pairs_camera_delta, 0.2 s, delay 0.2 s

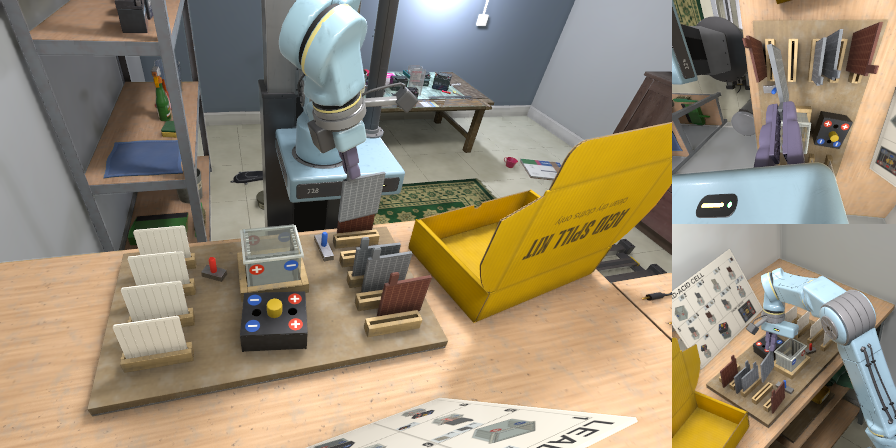R 24 -83 572, 20 66 73, 45 60 -66, 4. Camera 513, 8 -77 -63

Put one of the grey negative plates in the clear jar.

position x=-17 y=-7 z=-21 rotation rx=+3.8 ry=-31.8 rz=-26.6 grip=-4
